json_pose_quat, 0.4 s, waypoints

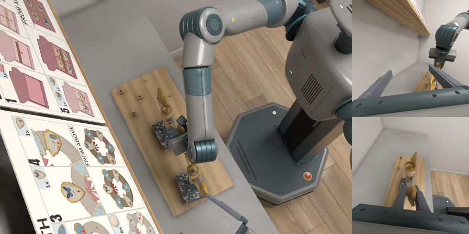R 577 -22 225, 6 -62 -78, -99 -11 1, 26. L 633 285 288, 53 -85 -7, -82 -53 23, 128. Base. Camera 728 412 1404, -12 -37 -92, -94 35 -1
{"right": {"position": [0.577, -0.022, 0.225], "rotation": [0.223, 0.703, -0.629, 0.244], "gripper": 0.026}, "left": {"position": [0.633, 0.285, 0.288], "rotation": [0.400, 0.676, -0.278, 0.553], "gripper": 0.128}, "base": [0.000, 0.000, 0.000]}

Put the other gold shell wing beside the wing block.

{"right": {"position": [0.579, -0.029, 0.220], "rotation": [0.225, 0.705, -0.628, 0.238], "gripper": 0.000}}
